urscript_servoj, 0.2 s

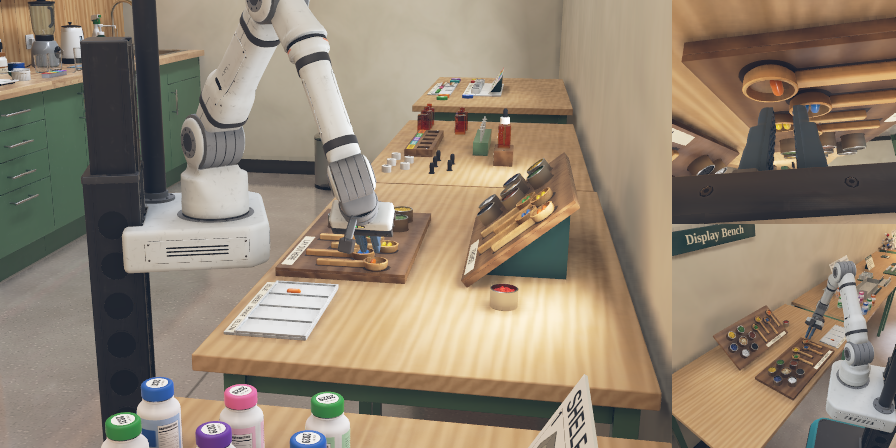R joints 63 37 112 35 67 25, 346 -296 63, 26 64 -73, -93 38 0, 14. Torso joints 474. Base. Camera 58 -1883 541, 13 96 -26, 99 -14 -1
servoj([1.0916, 0.6409, 1.9549, 0.6084, 1.1711, 0.4395])
rq_move(222)
set_torso([0.474])
set_base([0.000, 0.000, 0.0000])

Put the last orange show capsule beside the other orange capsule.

servoj([1.1512, 0.5568, 2.0447, 0.6385, 1.0472, 0.5196])
